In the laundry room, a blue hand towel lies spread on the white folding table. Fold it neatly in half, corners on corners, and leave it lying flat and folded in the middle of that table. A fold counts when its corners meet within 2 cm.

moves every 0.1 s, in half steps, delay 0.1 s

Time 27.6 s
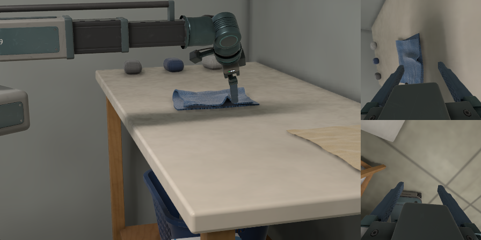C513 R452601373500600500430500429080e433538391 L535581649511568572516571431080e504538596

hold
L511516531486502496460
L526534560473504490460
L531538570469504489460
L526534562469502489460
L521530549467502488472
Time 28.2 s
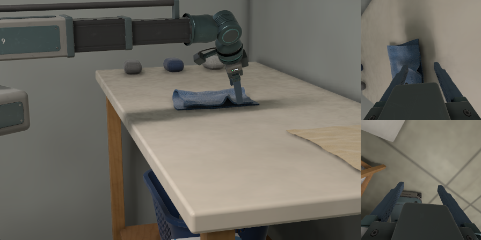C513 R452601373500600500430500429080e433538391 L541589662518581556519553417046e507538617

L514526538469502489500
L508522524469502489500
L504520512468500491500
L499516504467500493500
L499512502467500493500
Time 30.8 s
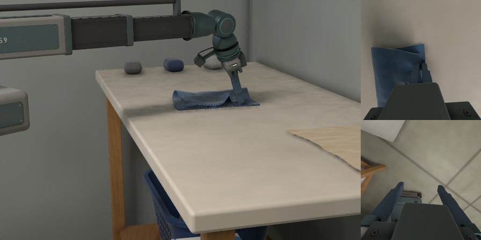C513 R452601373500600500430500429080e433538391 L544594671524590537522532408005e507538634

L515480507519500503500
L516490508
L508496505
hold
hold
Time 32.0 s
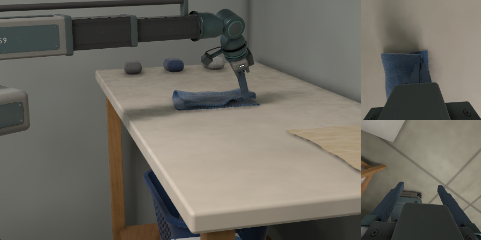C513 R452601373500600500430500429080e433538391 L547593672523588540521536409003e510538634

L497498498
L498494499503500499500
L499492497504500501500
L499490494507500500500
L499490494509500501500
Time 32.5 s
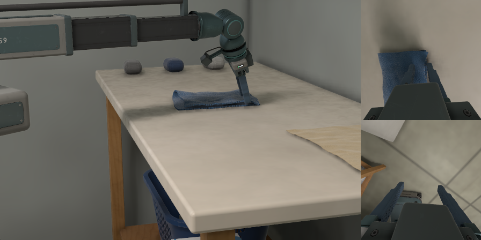C513 R452601373500600500430500429080e433538391 L547593671523588542521537410028e510538633

L498492496
hold
hold
L499486487512500503504
L499472473524500506500
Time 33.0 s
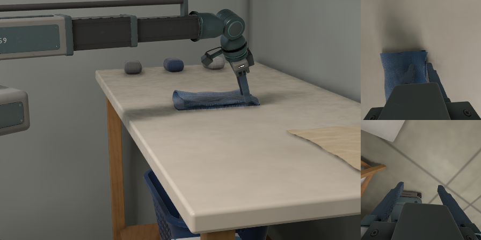C513 R452600373500600500430500429080e433538391 L548592670522586547520543412028e511538629

L482468462527500506500
L455470459524500504500
L425478461515500503500
L405486467509500501500
L393494473502500501500
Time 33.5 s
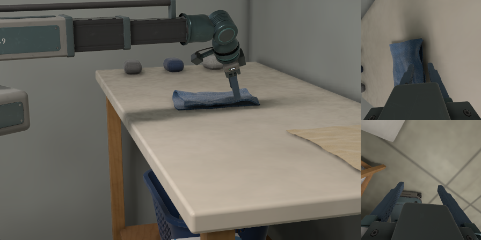C513 R452601373500600500430500429080e433538391 L534586659519577561518559421032e498538611

L393502481496500499500
L399506489492498497500
L414506497492500497500
L448504499496500499500
L481500500
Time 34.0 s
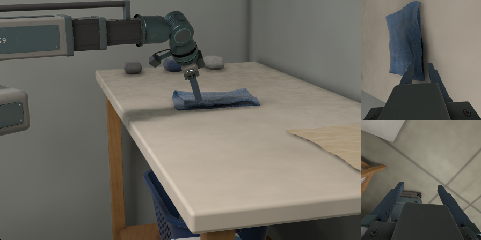C513 R452600373500600500430500429080e433538391 L511588656520579558519555418032e475538609

hold
hold
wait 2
L500498500
hold
hold
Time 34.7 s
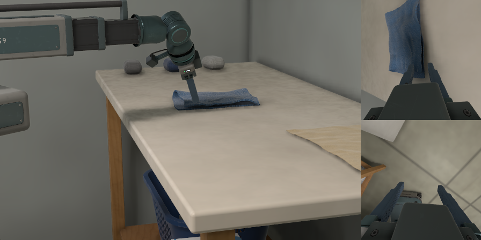C513 R452601373500600500430500429080e433538391 L511588656519579558519555418032e476538609

hold
L499514521484500495500
L501528539469500492500
L501530534465500492500
L500526514465500492500
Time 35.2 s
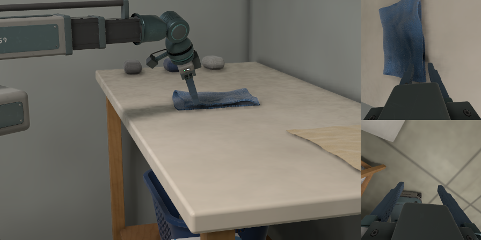C513 R452600373500600500430500429080e433538391 L511593662523587543521538410032e475538622

L498520503465502492500
L497516501465502492500
L497508501471500493500
L497504501479500496494
L497500501
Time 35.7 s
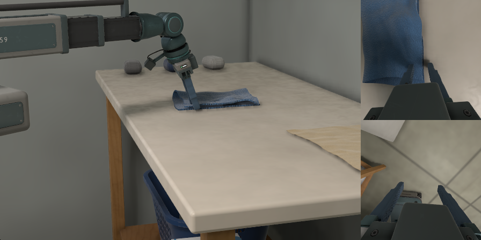C513 R452601373500600500430500429080e433538391 L511597663529594517522510403032e473538636

L498498503496500499487
L497498505
L496498507500500500481
L498498503
L498498503500500500493
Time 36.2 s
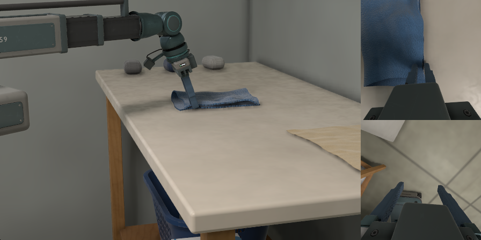C513 R452601373500600500430500429080e433538391 L511597664530594515522508403015e473538638

L497498505
L497498505
L497498505
L497498505501498503500
L497500505
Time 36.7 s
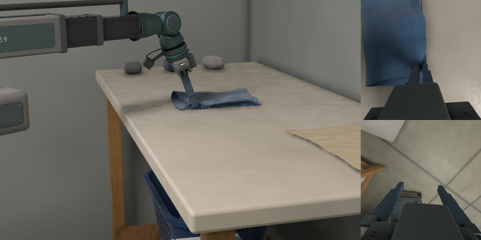C513 R452601373500600500430500429080e433538391 L511597665530594515523508403007e472538639

hold
hold
L496496502512500503500
L496492502524500506500
L496488502529500507500
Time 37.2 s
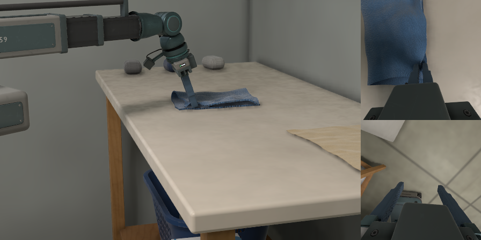C513 R452601373500600500430500429080e433538391 L510596665528593523522517404007e473538635

L494482501531500508495
L492478497531500508500
L490476493527500506500
L484482492517500504500
L481490492
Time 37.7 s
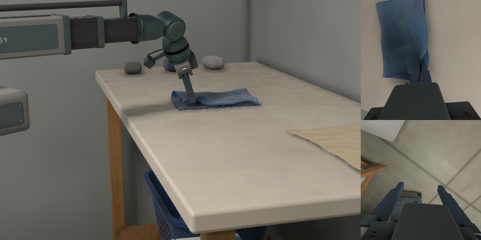C513 R452601373500600500430500429080e433538391 L509593664523587544521539410003e473538624

hold
hold
hold
L495504497491500499500
L493508493483500496525
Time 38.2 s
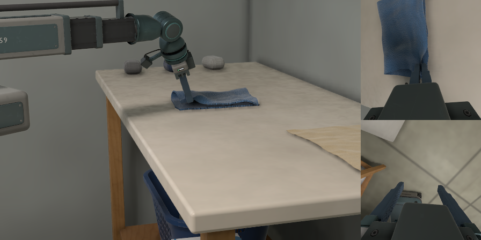C513 R452601373500600500430500429080e433538391 L507593663523588542521538410003e471538622

hold
L497496498500500500500
hold
L499494497503500502500
hold
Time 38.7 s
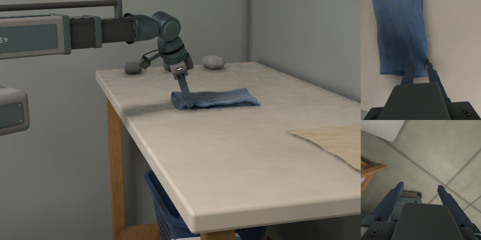C513 R452601373500600500430500429080e433538391 L507594662524589540521536409028e471538623

hold
hold
L497492498504500501500
L498488492509500501500
L503480478518500502500
L506470466527500506540
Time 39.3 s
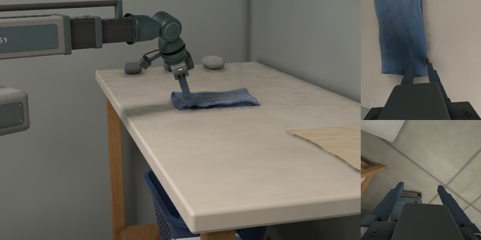C513 R452601373500600500430500429080e433538391 L507592661523586545521541411028e471538617

L509464449531500508540
L511462438531498508540
L513462437527500506540
L512466441523500505540
L509472453517500504536
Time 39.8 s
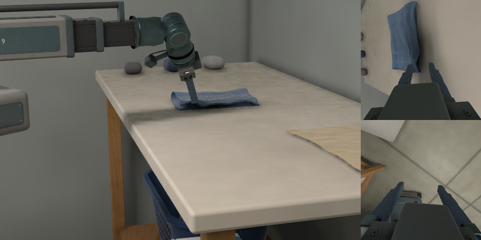C513 R452601373500600500430500429080e433538391 L510583646517572567517564426051e476538594

L505480470511500502500
L500490486504500501500
hold
hold
hold
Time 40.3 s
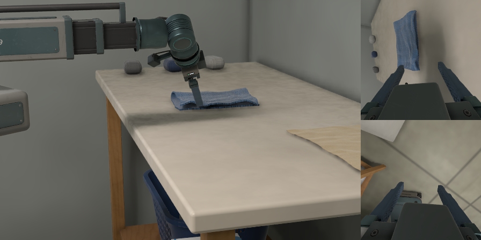C513 R452601373500600500430500429080e433538391 L512581640516568572516570430080e477538588

hold
hold
hold
L497496501
hold
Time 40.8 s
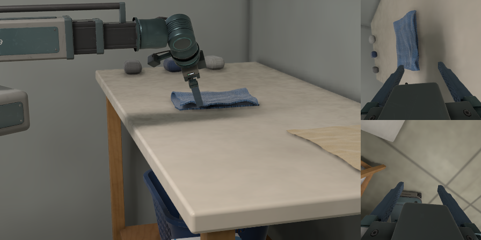C513 R452601373500600500430500429080e433538391 L512581640516568572516570430080e477538588

hold
hold
hold
hold
hold
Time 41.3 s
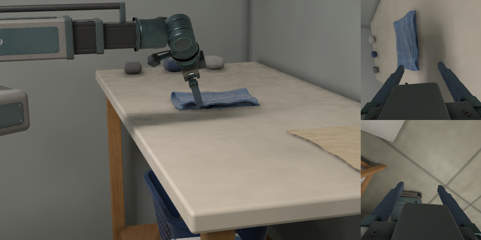C513 R452601373500600500430500429080e433538391 L512581640516568572516570430080e477538588

done
